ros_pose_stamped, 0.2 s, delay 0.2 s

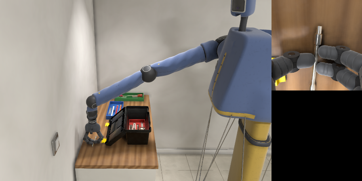R 974 24 4, 1 0 -100, 99 10 1, 2, tips 0 -14 159, 15 11 160, -15 10 160. Base. Camera 475 1442 1061, 12 -91 -39, -99 -14 1
pose: {position: {x: 0.9737, y: 0.0237, z: 0.0042}, orientation: {x: 0.671, y: 0.742, z: 0.003, w: 0.003}}
gripper: {position: 0.0019}
thumb: {thumb_x: 0.0000, thumb_y: -0.0141, thumb_z: 0.1585}
index: {index_x: 0.0152, index_y: 0.0112, index_z: 0.1603}
middle: {middle_x: -0.0152, middle_y: 0.0095, middle_z: 0.1603}
base: {forward: 0.0000, left: 0.0000, turn_left: 0.000}

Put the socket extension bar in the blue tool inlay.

pose: {position: {x: 0.9731, y: 0.0236, z: 0.0130}, orientation: {x: 0.671, y: 0.742, z: 0.003, w: 0.003}}
gripper: {position: 0.0000}
thumb: {thumb_x: 0.0000, thumb_y: -0.0111, thumb_z: 0.1565}
index: {index_x: 0.0152, index_y: 0.0089, index_z: 0.1588}
middle: {middle_x: -0.0152, middle_y: 0.0092, middle_z: 0.1591}
